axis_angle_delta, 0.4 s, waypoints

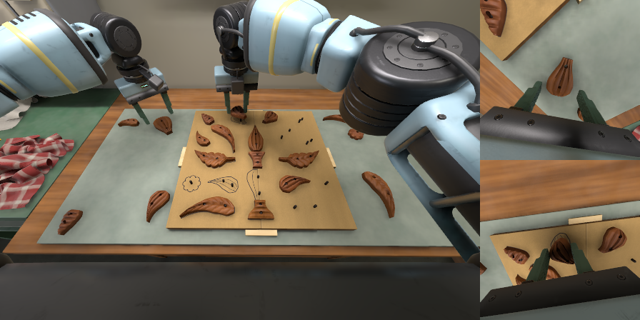R 644 10 66, 0 0 -100, 10 -100 0, 42. L 631 261 53, 0 0 -100, -63 77 0, 69. Base. Head 0 55. Camera 219 0 388, 57 0 -82, 0 -100 0

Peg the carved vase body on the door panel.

right position: 0.1 -0.1 -0.3; rotation: -0.01 -0.03 1.00 1.3; gripper: 3.2
left position: 0.0 0.0 -0.7; rotation: 0.05 -0.26 -0.96 0.2
base: 0.0 0.0 0.0
